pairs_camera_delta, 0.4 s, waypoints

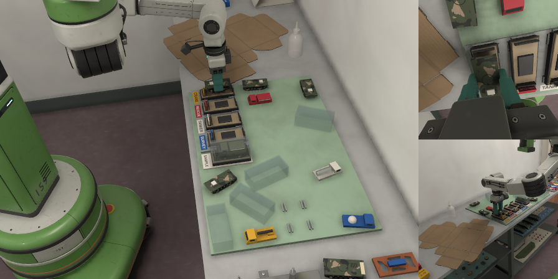R 27 -181 1404, 8 69 72, 12 71 -70, 38. Base. Camera 935, -8 -70 -71

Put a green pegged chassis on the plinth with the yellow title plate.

position x=+1 y=+6 z=+6 rotation rx=-0.5 ry=-0.3 rz=-0.4 grip=-8
